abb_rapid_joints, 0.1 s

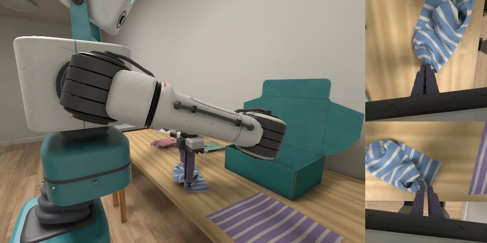R joints 71 20 -85 109 -107 92 94, 364 -23 58, 0 3 -100, -12 -99 -3, 10. L joints 77 37 -89 99 -102 85 -20, 456 155 49, 0 0 -100, -99 -13 0, 2. Torso joints 373. Base. Camera 3 -558 405, 52 83 -20, 85 -53 0
T_ROB_R: MoveAbsJ [71.0,20.3,-85.3,109.0,-107.3,92.0,94.0], vmax, fine, tool0;
T_ROB_R: g_MoveTo 10.1;
T_ROB_L: MoveAbsJ [76.7,36.9,-88.9,99.3,-101.6,85.1,-19.7], vmax, fine, tool0;
T_ROB_L: g_MoveTo 2.3;
Set_torso [373.2];
Set_base [0.0,0.0,0.0];

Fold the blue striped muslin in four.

T_ROB_R: MoveAbsJ [70.0,19.5,-87.2,110.1,-108.8,90.8,96.3], vmax, fine, tool0;
T_ROB_R: g_MoveTo 5.0;
T_ROB_L: MoveAbsJ [76.6,36.8,-88.9,99.2,-101.7,85.0,-19.7], vmax, fine, tool0;
T_ROB_L: g_MoveTo 5.3;
Set_base [-0.1,0.0,0.0];
